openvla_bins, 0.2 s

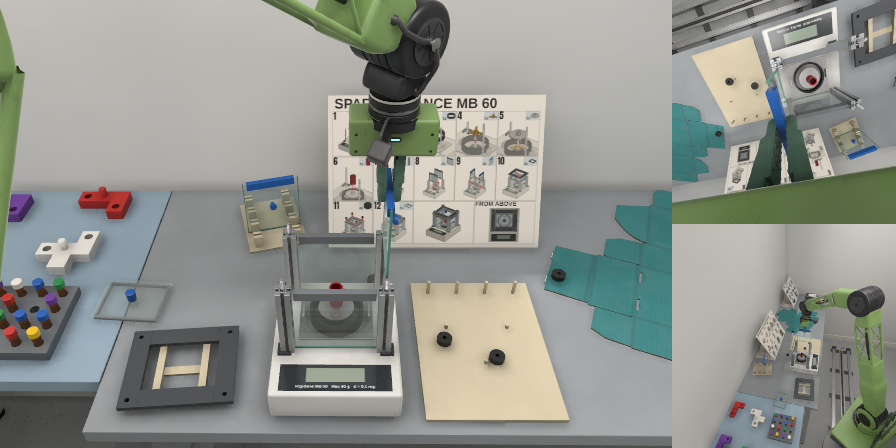R 74 -33 836, 1 77 64, -100 0 2, 9. Base. Camera 814, -1 -77 -64

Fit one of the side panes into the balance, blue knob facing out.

127 131 130 128 130 128 0 128 128 128
